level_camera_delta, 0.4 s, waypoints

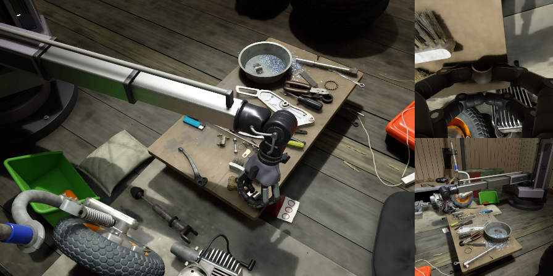R 39 1023 602, -29 93 -24, 64 0 -77, 23, tips 18 -21 131, 18 18 131, -18 7 131, -18 -7 131. Camera 1033, -6 78 63, 100 8 0

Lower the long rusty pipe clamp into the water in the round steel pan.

R500500500500500500482t500505499i500496499m500496498r500504498
